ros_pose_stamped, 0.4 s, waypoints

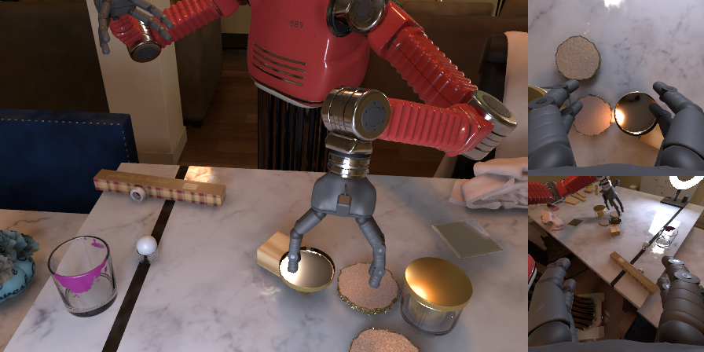R 465 -71 302, 4 86 -51, 100 -6 -2, 126, tips 18 -74 147, 18 74 147, -18 74 147, -18 -74 147. L 497 566 108, 29 21 -93, 59 -81 0, 105, tips 18 61 147, 18 -61 147, -18 -61 147, -18 61 146. Camera 894 859 610, -54 -62 -57, -76 65 1
right_pose: {position: {x: 0.4647, y: -0.0708, z: 0.3021}, orientation: {x: -0.635, y: -0.593, z: -0.355, w: 0.344}}
right_gripper: {position: 0.1261}
right_thumb: {thumb_x: 0.0184, thumb_y: -0.0738, thumb_z: 0.1467}
right_index: {index_x: 0.0184, index_y: 0.0736, index_z: 0.1467}
right_middle: {middle_x: -0.0184, middle_y: 0.0736, middle_z: 0.1467}
right_ring: {ring_x: -0.0184, ring_y: -0.0736, ring_z: 0.1467}
left_pose: {position: {x: 0.4975, y: 0.5664, z: 0.1078}, orientation: {x: -0.935, y: -0.303, z: -0.174, w: 0.057}}
left_gripper: {position: 0.1053}
left_thumb: {thumb_x: 0.0184, thumb_y: 0.0606, thumb_z: 0.1468}
left_index: {index_x: 0.0184, index_y: -0.0607, index_z: 0.1467}
left_middle: {middle_x: -0.0184, middle_y: -0.0607, middle_z: 0.1467}
left_ring: {ring_x: -0.0184, ring_y: 0.0613, ring_z: 0.1464}

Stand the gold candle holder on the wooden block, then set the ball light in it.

right_pose: {position: {x: 0.4651, y: -0.0707, z: 0.3019}, orientation: {x: -0.635, y: -0.593, z: -0.355, w: 0.344}}
left_pose: {position: {x: 0.4923, y: 0.5048, z: 0.0942}, orientation: {x: -0.924, y: -0.336, z: -0.172, w: 0.064}}
left_gripper: {position: 0.1058}
left_thumb: {thumb_x: 0.0184, thumb_y: 0.0615, thumb_z: 0.1462}
left_index: {index_x: 0.0184, index_y: -0.0616, index_z: 0.1467}
left_middle: {middle_x: -0.0184, middle_y: -0.0616, middle_z: 0.1467}
left_ring: {ring_x: -0.0184, ring_y: 0.0616, ring_z: 0.1467}
